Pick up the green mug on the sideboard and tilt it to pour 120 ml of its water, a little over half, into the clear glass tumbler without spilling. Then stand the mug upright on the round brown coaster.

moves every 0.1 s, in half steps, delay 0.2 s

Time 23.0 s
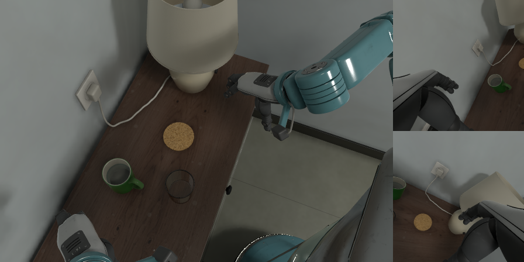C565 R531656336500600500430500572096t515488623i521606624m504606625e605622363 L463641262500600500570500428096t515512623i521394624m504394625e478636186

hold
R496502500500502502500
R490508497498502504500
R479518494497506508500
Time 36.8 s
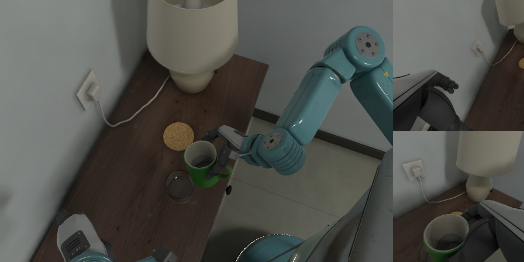C565 R508684321442577475487521597069t514500625i521585625m504583625e588639363 L463641262500600500570500428096t515512623i521394624m504394625e478636186

R471546579515502514500t504532498i499480498
R467552575515504512500e507536513
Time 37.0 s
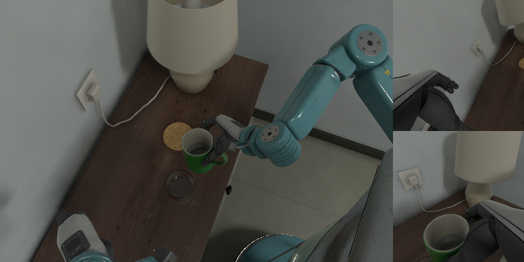C565 R505687330438576481487514598069t514500625i521585625m504583625e590642365 L463641262500600500570500428096t515512623i521394624m504394625e478636186

R466558569513506512500e497538506
R467564561511506509500e490542501
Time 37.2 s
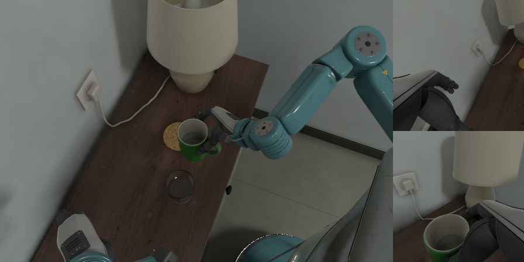C565 R502692338434574485488509599069t515500625i521585625m504583625e591646367 L463641262500600500570500428096t515512623i521394624m504394625e478636186

R472562551507508507500
R477558542504508502500
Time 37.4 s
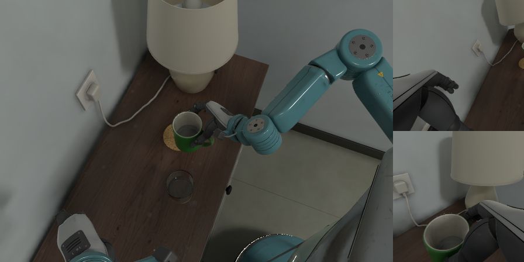C565 R498699346431572490489504599069t515500625i521585625m504583626e590650367 L463641262500600500570500428096t515512623i521394624m504394625e478636186

R480548530
R486538520
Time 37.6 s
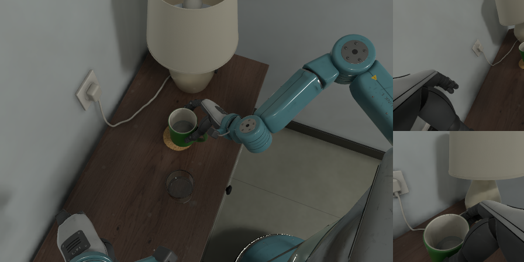C565 R495705351430571494492501600069t515500625i521585625m504583625e589655367 L463641262500600500570500428096t515512623i521394624m504394625e478636186

R493526511500502502500
R498516504
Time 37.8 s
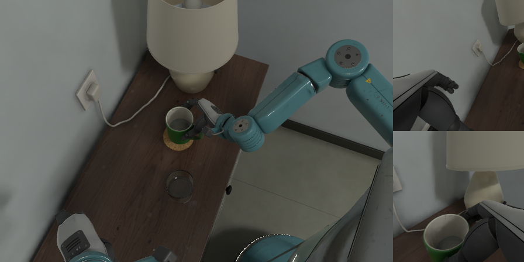C565 R493710354430571495493501600069t515500625i521585625m504583626e588657367 L463641262500600500570500428096t515512623i521394624m504394625e478636186

R500506500
hold
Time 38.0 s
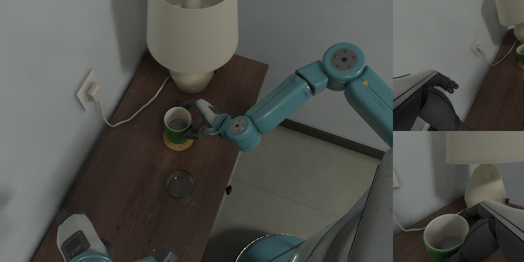C565 R493713355429571495494501600069t515500625i521585625m504583625e588659366 L463641262500600500570500428096t515512623i521394624m504394625e478636186

hold
hold
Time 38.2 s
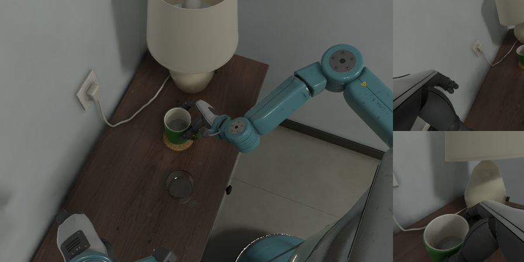C565 R493713355429571495494501600069t515500625i521585625m504583625e588659366 L463641262500600500570500428096t515512623i521394624m504394625e478636186

hold
hold
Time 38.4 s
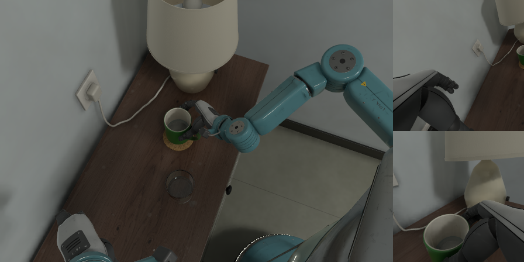C565 R493714355429571495494501600069t515500625i521585625m504583625e588659366 L463641262500600500570500428096t515512623i521394624m504394625e478636186

hold
hold
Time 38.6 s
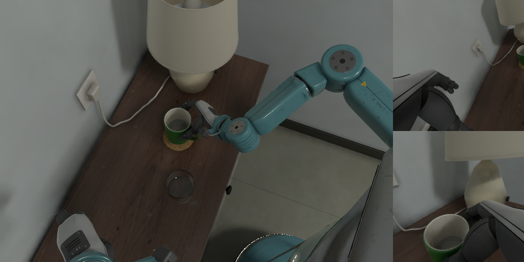C565 R493714355429571495494501600069t515500625i521585625m504583625e588659366 L463641262500600500570500428096t515512623i521394624m504394625e478636186

hold
hold
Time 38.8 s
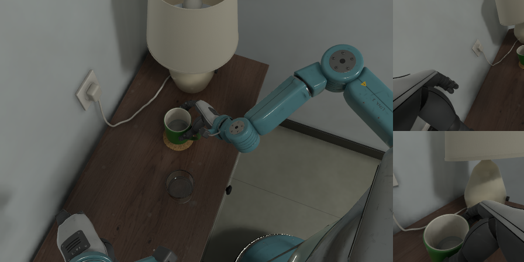C565 R493713355429571495494501600069t515500625i521585625m504583625e588659366 L463641262500600500570500428096t515512623i521394624m504394625e478636186

hold
hold
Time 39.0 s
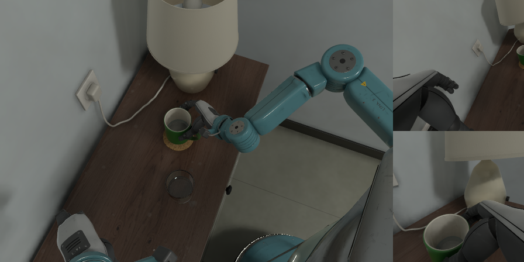C565 R493713355429571495494501600069t515500625i521585625m504583625e588659366 L463641262500600500570500428096t515512623i521394624m504394625e478636186

hold
hold
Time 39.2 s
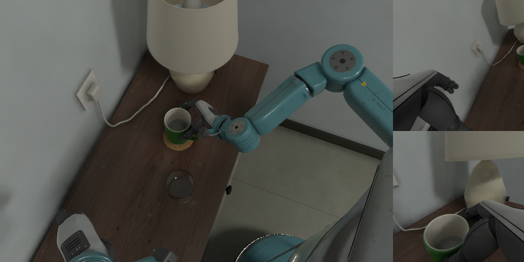C565 R493713355429571495494501600069t515500625i521585625m504583625e588659366 L463641262500600500570500428096t515512623i521394624m504394625e478636186

hold
hold
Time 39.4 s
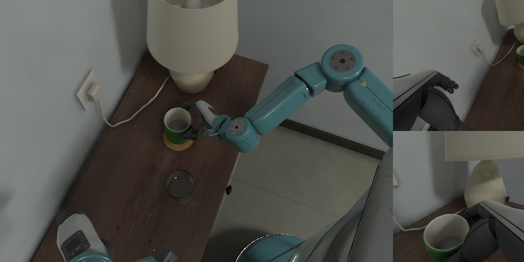C565 R493713355429571495494501600069t515500625i521585625m504583625e588659366 L463641262500600500570500428096t515512623i521394624m504394625e478636186

hold
hold
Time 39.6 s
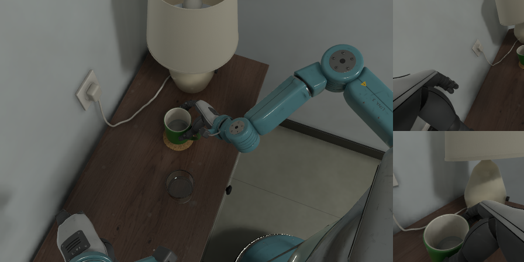C565 R493713355429571495494501600069t515500625i521585625m504583625e588659366 L463641262500600500570500428096t515512623i521394624m504394625e478636186

hold
hold
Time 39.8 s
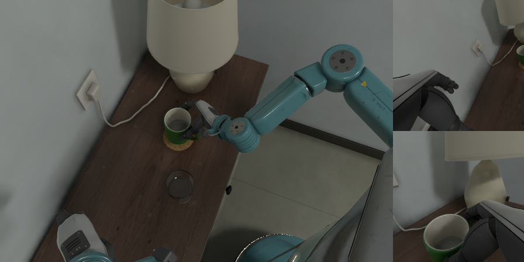C565 R493713355429571495494501600069t515500625i521585625m504583625e588659366 L463641262500600500570500428096t515512623i521394624m504394625e478636186

hold
Rt502531498
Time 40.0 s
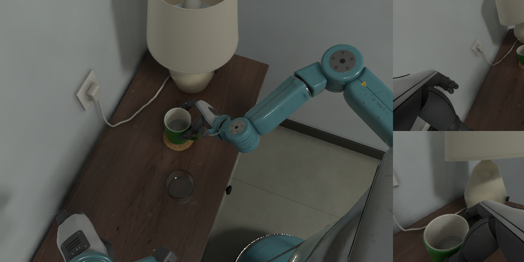C565 R493713355429571495494501600069t515500625i521585625m504583625e588659366 L463641262500600500570500428096t515512623i521394624m504394625e478636186

hold
hold
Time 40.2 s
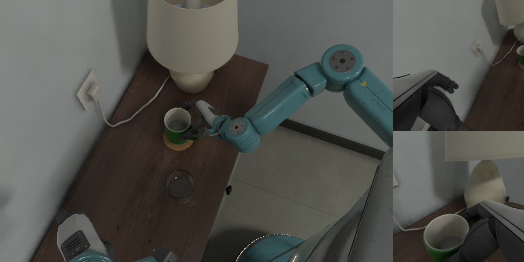C565 R493713355429571495494501600069t515500625i521585625m504583625e588659366 L463641262500600500570500428096t515512623i521394624m504394625e478636186

hold
hold
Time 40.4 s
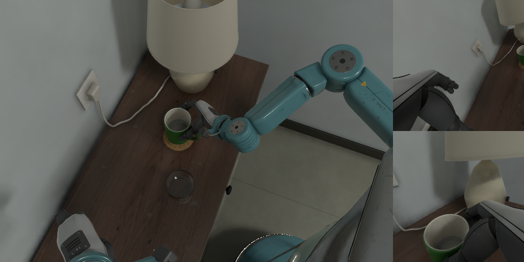C565 R493713355429571495494501600069t515500624i521585625m504583625e588659366 L463641262500600500570500428096t515512623i521394624m504394625e478636186

R500502500
R500508500
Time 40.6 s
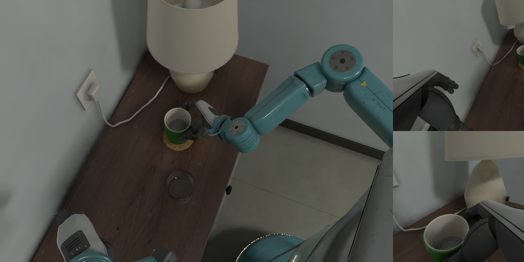C565 R493713355429571495494501600069t515500624i521585625m504583625e588659366 L463641262500600500570500428096t515512623i521394624m504394625e478636186

R500514500
R502518500
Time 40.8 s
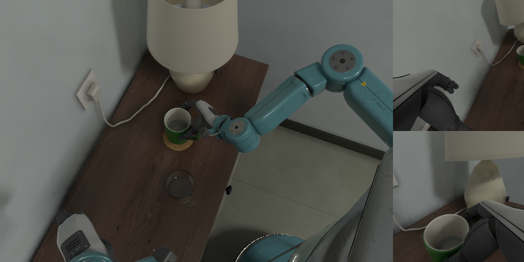C565 R493714355429571495494501600069t515500624i521585625m504583625e588660366 L463641262500600500570500428096t515512623i521394624m504394625e478636186

R502516500
R500512500
